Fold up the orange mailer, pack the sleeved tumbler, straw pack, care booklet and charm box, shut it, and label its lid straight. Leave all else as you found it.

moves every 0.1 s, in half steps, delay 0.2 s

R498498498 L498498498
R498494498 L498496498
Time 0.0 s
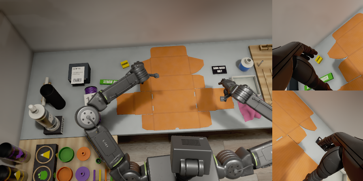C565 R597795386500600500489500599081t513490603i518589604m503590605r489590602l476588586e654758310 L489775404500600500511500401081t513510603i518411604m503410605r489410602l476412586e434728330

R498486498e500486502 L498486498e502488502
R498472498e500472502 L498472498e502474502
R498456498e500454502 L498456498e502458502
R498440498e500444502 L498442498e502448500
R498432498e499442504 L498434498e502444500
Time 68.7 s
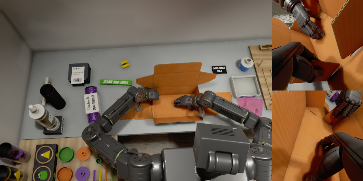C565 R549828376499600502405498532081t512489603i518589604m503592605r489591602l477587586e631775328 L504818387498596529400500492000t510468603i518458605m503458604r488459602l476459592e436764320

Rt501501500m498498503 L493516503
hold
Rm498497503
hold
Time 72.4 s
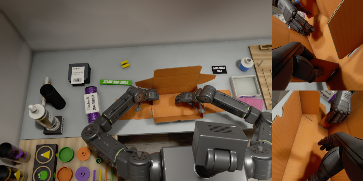C565 R549817377504600499405504531081t512489603i518589604m503584608r489591602l477587586e632770332 L504819388498596528400500492000t512468603i518458605m503458604r490459602l476459591e435764319

R488468393503498513500 Ll499501500
R488474385503498515500
R488476383503500515500
R487476381503500515500
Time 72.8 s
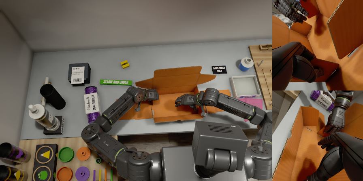C565 R547806367501600501405501530081t512489603i518589604m503589605r489591602l477587586e636768330 L504819387498596528400500492000t512468603i518458605m503458604r490459602l477459592e435764319

R487476381503500515500
R485488388503498515500
R478512403503498513500
R472540429
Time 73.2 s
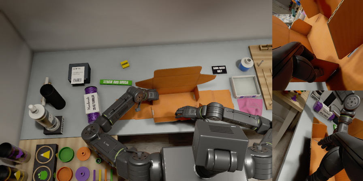C565 R545802348493600503405492530081t512489603i518589604m503589605r489591602l477587586e642770321 L504819387498596528400500492000t512468603i518458605m503458604r490459602l476459592e435764319

R466564456
R464580478500500502500
R463590490
R471574504
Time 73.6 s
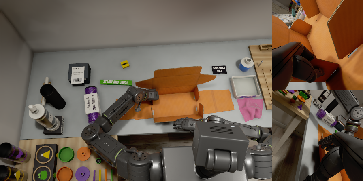C565 R542806336487599504405487530081t512489603i518589604m503589605r489591602l477587586e642775314 L504819387498596528400500492000t512468604i518458605m503458604r490459602l476459592e435764319

R479540520
R490506539 Lt507471485i497519490l500501500
R495484550
R498476555 L498512500508500502500
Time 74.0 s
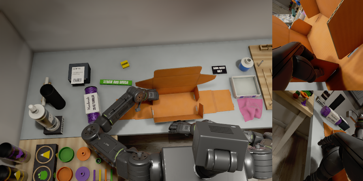C565 R537817336487599504405486530081t512489603i518589604m503589605r489591602l477587586e637781311 L504819387498596528400500492000t512468604i518458605m503458604r490459602l476459592e435764319

R498472555 L498510498522500503500l500502499
R498472555l499502499 L499510496536500504500
R497470554 L499508494546500504500r501504498
R498476547 L502506492551500503500l500501500
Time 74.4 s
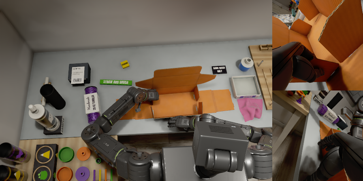C565 R536815343487599504405486530081t512489603i518589604m503589605r489591602l477587586e636779317 L504819388498595532400500492000t512468603i518458605m503458604r490459602l476459592e435764319

R498484530l499502499 L502504492553502503500
Rl498501499 L502502492549502502500
L501502494538502502500
L503502495528500502500
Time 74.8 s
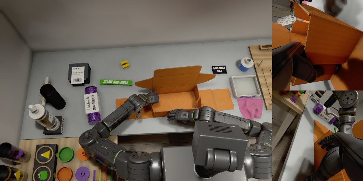C565 R536811351487599504405486529081t512489603i518589604m503589605r489591602l477588586e635777322 L504819388496584554400500492000t512468604i518458605m503458605r490459602l475459592e432766312

Rl498503498 L503500497522500503500r500504498l501502499
Rl499501500 L503500497520500502500
Rl499503499 L501500496518500502500
Rl501499501 L499500496516500501500
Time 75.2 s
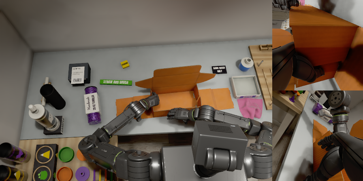C565 R536811352487599504405486530081t512489603i518589604m503589605r489591602l476589585e634776322 L504819388495573568400500492000t512468604i518459605m503458604r490459602l476459592e432769307

Rl501498501
Rl501497502
hold
Rl500497502
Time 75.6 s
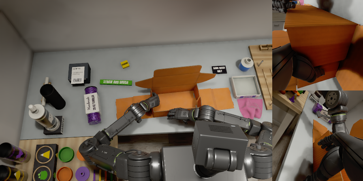C565 R536810352487599504405486530081t512489603i518589604m503589605r489591602l476589585e634776322 L504818388494568573400500492000t512468604i518459605m503458604r489459602l476460592e432771304

hold
Rl499498501
hold
hold
hold
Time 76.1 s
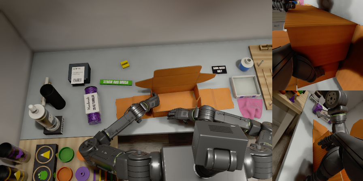C565 R536811352487599504405486529081t512489603i518589604m503589605r489591602l477586587e634776322 L504818387494568573400500492000t512468604i518459605m503458604r489459602l476460592e432771304

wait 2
Rl498501499
hold
Rl498502499
Rl497502499
Rl497502499
Rl497503498
hold
L500504498
hold
Rl498503498
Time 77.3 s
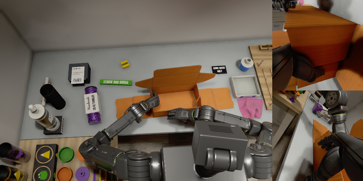C565 R536811352487599504405486529081t512489603i518589604m503589605r489591602l476587586e634777322 L504818388494568573400500492000t513468604i518459605m503459604r489459602l476460592e432771304

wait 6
Rl499503498
hold
hold
hold
R504498499
R528492496500498500500
R554484495
R577476492500496500500l499501499
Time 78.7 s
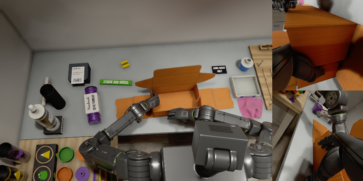C565 R536811352487599504405486530081t512489603i518589604m503589605r489591602l477588585e635776322 L504818388494568573400500492000t513468604i518459605m503459604r489459602l476460592e432771304

R588472490500494500500l500499500
R592472491500494500500
R596474492
R609480499l500502499
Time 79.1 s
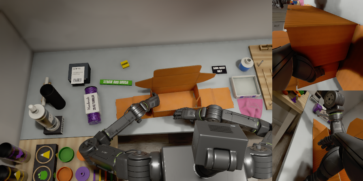C565 R545808351487599504405486528081t512489603i518589604m503590605r489591602l476588586e643770319 L504818388494568573400500492000t513468604i518459605m503459604r489459602l476460592e432771304

R626488504500502500500
R641494512500504500500
R648496513500506500500 L498504500506500499500
R650496516500506500500 L496502501514500491500
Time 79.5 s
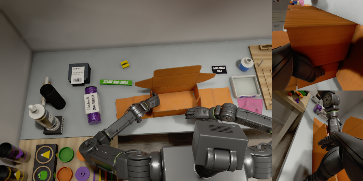C565 R561804351486599504405486526081t512489603i518589604m503590605r489591602l477587586e656758312 L504818388494568573400500492000t513468604i518459605m503459604r489459602l476460592e432771304

R648496515500506500500 L493498503520498482500
R648498515500508500500 L489498502520498474500
R647502513500508500500 L484500501516498471500
R642510506500512500500 L480504500513500468500
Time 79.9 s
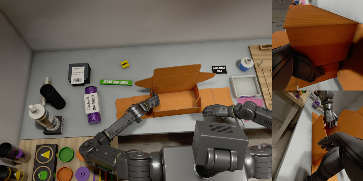C565 R584804353486599504405485529081t512489603i518589604m503590605r489591602l476588586e666741301 L504817388497566575400504492000t513469604i518459605m503459604r489459602l476459592e432772303

R638520495502514502500 L480506500509500467500
R634530486502516502500 L478506499509500467500
R631536479503518505500 L478506499509498467500
R628540476503520505500 L482506498509498475500
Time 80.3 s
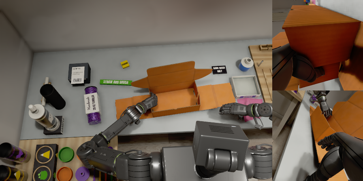C565 R607805355486599505407485534081t512489603i518589604m503590605r489591602l476588586e669729293 L503817388506562578402519492000t513469604i518459605m503459604r489459602l475459592e430769301

R620540474503520505500
R588530482503514503500
R552516489
hold
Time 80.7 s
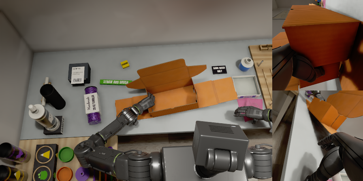C565 R627811352483598507411482543081t512489603i518589604m503590605r489591602l476588586e670723289 L500817388514560579406533492000t513469604i518459605m503459604r489459602l475459592e428767301

hold
hold
Lm501506496r501505498l502503499
hold
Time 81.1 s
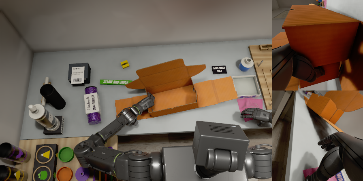C565 R633814351483598509413481546081t512489603i518589604m503590605r489591602l476588586e670722289 L500817388514560579406533492000t513469604i518459605m503459604r489459602l475459592e427766301

hold
hold
R497498495
hold
R497498495
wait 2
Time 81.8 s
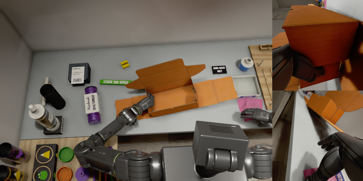C565 R633814351483598509413481545081t512489603i518589604m503590605r489591602l476588586e670722288 L500817388514560579406533492000t513469604i518459605m503459604r489459602l476459592e427766301

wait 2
Rt511507502i500505498m500502500 Lt504471484r501506497l503503498
Rt538531499i501512495m500510498r500505498l499501499
Rt550556485i503523486m500526491r499514494l497505497
Rt535573467i504525481m501529487r497520489l493510492
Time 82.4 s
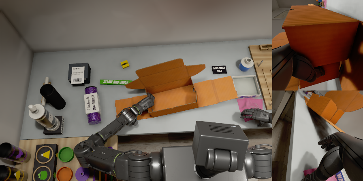C565 R633814350483598509413481545081t519493604i518592603m503591605r489591602l476588586e670722288 L500817388514560579406533492000t513469604i518459605m503459604r489460602l476459592e427766301

Rt501569461i504519484m501526484r497522485l492512489
Rt484544474m500513490r498514490l493512487
Rt483520489m500507493r499508493l496507492 Lt504471485r502507497l502502499
Rt490507498i500502497r499505495
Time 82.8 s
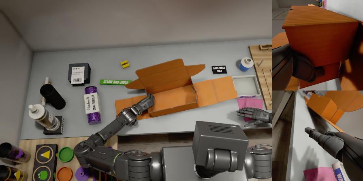C565 R633814350483598509413481545035t562574568i522619584m504625590r486615589l470597579e670722288 L500817388514560579406533492000t513469604i518459605m503459604r488460602l476459592e427766301

R498500502t494503499l499502497
R492510529500498500500 Lr503508496l501502499
R487522563500494500500t498501499
R479530590500490500500
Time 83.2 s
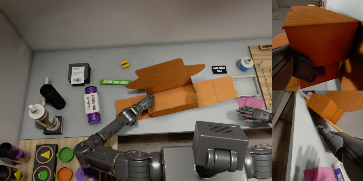C565 R633814351483598509413481545025t548586563i522619583m504629586r485621582l467601575e670722288 L500817388514560579406533492000t513469604i518459605m503459604r488461602l476459592e427766301

R475532599500490500500i500502498 L502506502506500501500
R471528598500490498500 L506506501506500511500
R470522594500492498500i500502497e474576564 L512506501505500526500
R468518593500492498500e470562571 L518506500504500538500
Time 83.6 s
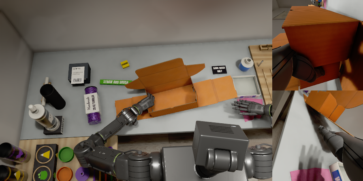C565 R630818363482598508411481541025t546587562i522620583m504629586r485622582l467601574e669733294 L500817388514560579406533492000t513469604i518459605m503459604r488461603l476460591e427766301

R469514587e468554571 L518506500503500546500
R476510566502494498500i500501499 L520506500502500549500
R485504540i500502498 L518506502502500547500
Ri500501498 L514504501505498536500
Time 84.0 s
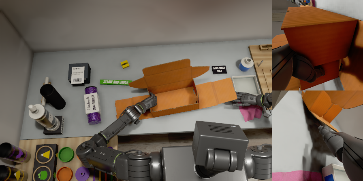C565 R625821378482598507409481538024t546587562i522619583m504629586r485622582l467601574e665744305 L503817388503563578401514493000t513469604i518459605m503459604r489462602l477461591e429769301

R497498503500500500500 L506502499506498522500
Ri500499501 Lt502470484m501503498l500499501
Ri500501499
hold
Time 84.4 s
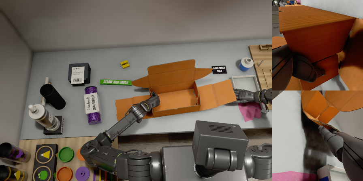C565 R624822381482598507409481536025t546587562i522620582m504629586r485622582l467602574e662747308 L504817388492563577400496493000t514469604i518458605m503460603r490464601l477461591e433773302

hold
Ri501501499 L500502498506500501500i498520489m500502499r502504498l500501500
R497494497 L500502500508500502500
R486472497500492500500i501501498
R474446497502484500500i500501498l500501498 L498502500i499520490r500503498
R459428501502476500500
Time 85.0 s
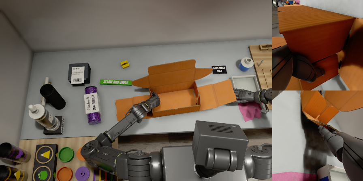C565 R624822381482598507409481537025t546587562i523621581m504629586r485622582l467602573e662747309 L504817388491562578400495493000t514468604i517458605m504460604r491463602l477461592e434774302

R449422508502474502500i500500499
R438424513501472504500 Lt501472485m500504498r501504498
R431428518501472504500i499500500
R424434519501470504500i500501500
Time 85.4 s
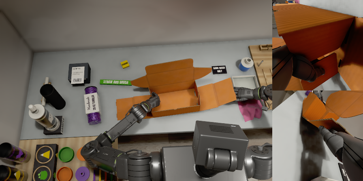C565 R619813381482598506406481527025t546587562i523620581m504629586r485622582l467601574e663744309 L504817388491561578400495493000t514468604i517457606m504459604r490464601l477461592e434774302

R420440520499470504500
R414448520499472504500m500502498
R410454520499476504500e467508558
R406460519501478504500e465508560
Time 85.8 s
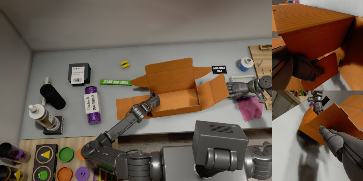C565 R608803384479598503403478512025t546587562i522621581m504627587r485622582l467601574e661745315 L504817389491561579400495493000t514468604i517457606m503460604r490464601l477461592e434774302

R408466517501480504500m500502498e463506558
R430476512m500502498
Lt500472485
R481494502500496500500m500499500
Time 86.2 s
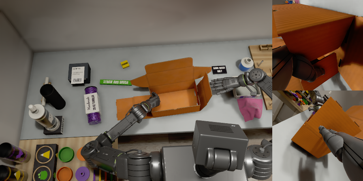C565 R594796387477597500403477500025t546587562i523621581m504629586r485622582l467602574e656746323 L504817389491561579400495493000t514468604i517457606m503460604r490464602l477461592e434774302

hold
R498498498m500501499
Rm500502497
Rm500499500l499502497
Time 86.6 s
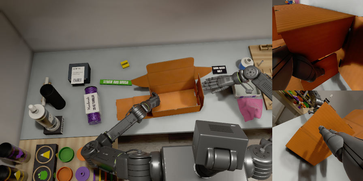C565 R589795388476597499403476496025t546587562i523621581m504628587r485622582l467602574e653746326 L504817389491561579400494493000t513468604i517457606m503459604r490463602l477461592e434774302

Rt509494504i499496505m500499501
Rt519473517i498490510m500491507r501495505l500501499
Rt511448532i496477518m500477513r502487511l503497504
Rt483429537i496477516m500471514r503481514l506493508 Lt499472486
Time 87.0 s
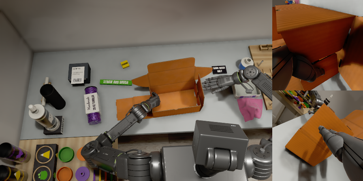C565 R589795388476597499403476496025t549586563i522620582m503626589r485622582l467602573e653746326 L504817389491561579400494492000t513468604i517457606m503459604r490463602l477461592e434774302

Rt451428525m500474509r503475514l507490509
Rt458452510i499489506m500485504l506490508
Rt472475499r502487505
Rt490490498m500497501r501495502l502496503
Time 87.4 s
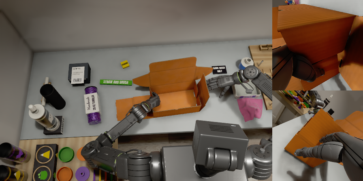C565 R589795388476597499403476496069t542515604i518596601m503597604r488601598l472595580e653746326 L504817389490561579400494492000t513468604i517458606m503459604r490462602l477461592e434774302

Rt494496499m500498500r500499501
R496494499r500501500
R484474497500502498500
R469452493500504498500
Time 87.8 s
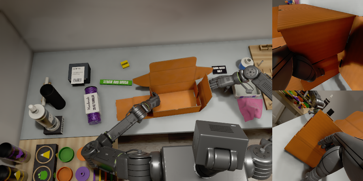C565 R589795388476597499403476496081t514490604i518589604m503589606r490589602l476589585e653746326 L504817389490561579400494492000t512468604i517458605m503459604r490462602l477461592e434774302

R449444491m500501500
R433452488500504498500m500502499
R423474488
R416496490m500501500
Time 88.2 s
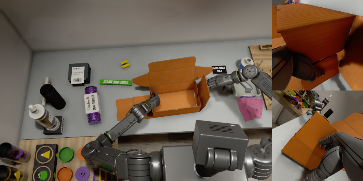C565 R585789388477597499403477498081t513490603i518589604m504588606r490590602l476588585e654745327 L504817389490561579400494492000t512468604i517458606m503459604r490462602l477461592e434774302

R416518490
R420536491
R428552491e466526527
R437566491i500502499m500502500
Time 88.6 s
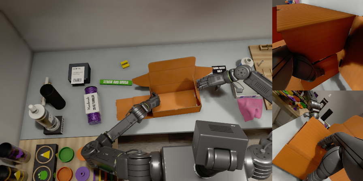C565 R574787386478597500403478499081t513490603i518588605m503589605r490590602l476588585e650745331 L504817389491561579400494492000t512468604i517458606m503459604r490462602l477461592e434774302

R446574493i500501500
R459578493m500504499 Lt500471485i499519491m501503498r502506496
R472558496m500504499
Ri500499500
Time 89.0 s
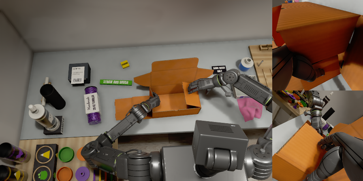C565 R563796385477597499403477498081t513490603i518590604m503588606r490590602l476588585e645750334 L504817389490561579400494492000t512468604i517458605m503459604r490461603l477461592e434774301

Lr500504497
R498504498
hold
Rm500500501
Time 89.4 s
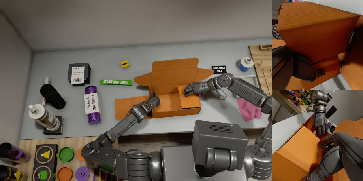C565 R560804385477597500403477498081t513490603i518589604m503591605r490590602l476588585e642754335 L504817389490561579400494492000t512469604i517458605m504459604r491461602l477461592e434774301

hold
hold
Rm500499500 Lm500502499l501501499
hold
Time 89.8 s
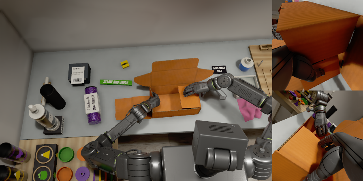C565 R560804385477597500403477498081t513490603i518589604m503591605r490590602l476588585e643754335 L504817389490561579400494492000t512469604i517458605m504459604r490461602l477461592e434774301

hold
Rm499498500
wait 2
Rm500498501
hold
R498504502500500498500t500508501i500491501m500495500r500496500l500497502
R494516507499500494500t500509501i500490501m500494500r500495500l500496502
R491530512501500488500t500508501i500492501r500496500
R496540511501500484500t500506500i500493500m500494500r500496500l500498501
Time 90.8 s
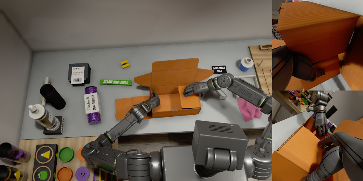C565 R560804385477597500403477498081t513492604i518586604m503590605r490589602l476588586e642754335 L504817389490561579400494492000t512469604i517458605m504459604r490461602l477461591e434774301

R500544508502500482500t500505500i500493500m500494500r500496500 Lt501471484m500503498l501500500
R503544503501500484500t499500500i499493500m500495500r500496500
R506540501501502486500t500499500i499493500m500495500r500496500
R506532499501502488500i499498500m500495500r500496500
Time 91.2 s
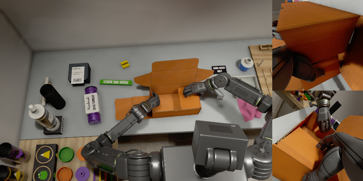C565 R559809386484599500401484498068t513500604i518578605m503582605r490583602l476584588e639755337 L504817388490561579400494492000t512469604i517458605m504459604r490461602l477461591e434774301

R506524499500500490500m500495500r500496500l500499500
R507518497500500492500i500501501m500495500r500496500
R509516498500500492500m500498500r500496500l500501500
R509514498500500492500t500510501i500493500r500492500l500497502e496494507
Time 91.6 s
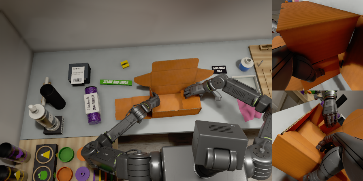C565 R560814387491600500400491499064t513499604i518574605m503576605r490578602l476583588e638756338 L504817389490561579400494492000t512468604i517458605m503459604r490461602l478461591e434774301

R509512498500500492500m500499500l501491504
R508510500500500492500i500494500l501487503
R508506500502500492500t500505500i500495500m500498500r500496500l500488502
R508504500502500492500i500494500m500497500r500499500l500493500
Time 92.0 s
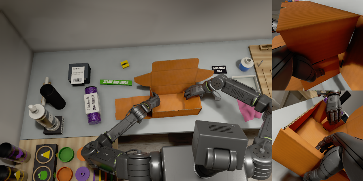C565 R561817386494600500400494498057t513503605i518572605m503574605r490572602l476582589e637755339 L504817389490561579400494492000t512468604i517458605m503459604r490461602l478461591e434775301

R509502498501500494500t500503499m500497500l500497500
R511502498500500498500t500504499i500494500m500497500r500499500l500497500
R511504498500500502500t500504499i500493499m500496500l500496500 Ll500499500
R511506498499500504500t500504500i499492500m500495500l500495500
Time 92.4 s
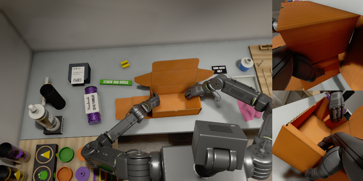C565 R563818387499600500400499498047t513511605i518568605m503571605r490569602l477568592e637754339 L504817389490561579400494492000t512468604i517458605m503459604r490461602l478460591e434775302

R511504498501500506500t500504500i499492500m500495500l500496500
Rt500504500i499492500m500496500r499499500l500496500
Rt500505499i500492499m500496500l500496500
R502500498t500506499i500492499m500496500r500499500l500496500
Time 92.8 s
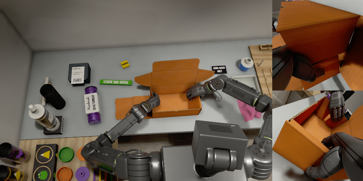C565 R564819387497600500400497498037t513515604i518563606m503566605r490568602l477562592e638755338 L504817389490561579400494492000t512468604i517458605m503458604r490460602l478460591e434775302

Rt500506499i500491499m500495500r500498500l500496500
Rt500507499i500491498m500496499l500496500
Rt501508498i500491498m500496499 L500498498500500500500
Rt501510498i500491498m500496499r500498499l500497500
